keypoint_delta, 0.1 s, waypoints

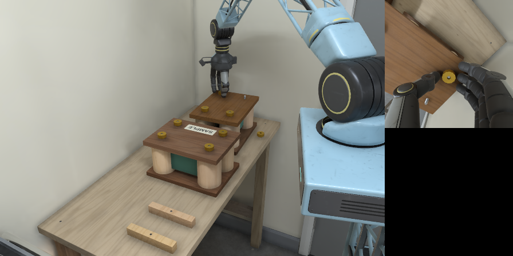R 120 578 1464, 1 100 0, -13 1 99, 40, tips 0 -33 176, 30 30 178, 0 31 178, -30 30 178. Base. Camera 754, -1 47 88, 100 3 0

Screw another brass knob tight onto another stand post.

R500500501517499499483500498t500500500i500500500m500500500r500500500 B501500500
